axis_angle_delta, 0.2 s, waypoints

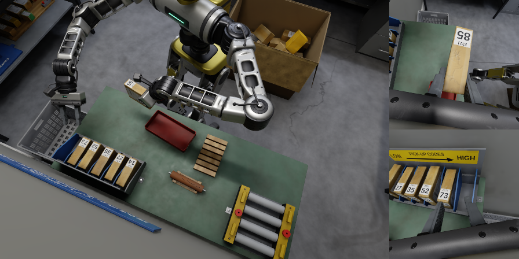R 625 -102 163, 56 47 -68, 64 -77 0, 41. L 362 50 212, 8 -61 -79, -99 -14 0, 32. Base. Camera 608 490 987, -32 -23 -92, -66 75 4

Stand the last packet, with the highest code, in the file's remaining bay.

right position: 0.0 0.0 0.0; rotation: -0.07 0.09 -0.99 0.1
left position: -1.4 0.8 -0.7; rotation: 0.00 0.00 -1.00 7.0; gripper: 2.7
base: 0.0 0.0 0.0
